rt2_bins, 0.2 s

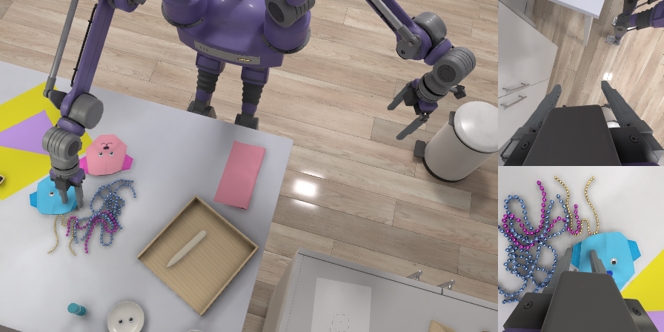R 663 -269 767, 34 -4 -94, 5 -100 6, 34. L 260 549 982, 8 -19 -98, -91 -40 0, 80. Camera 951 288 2009, -40 -7 -91, -27 96 4

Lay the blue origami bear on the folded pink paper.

0 128 128 128 128 128 128 153 128 128 128 128 128 128 0
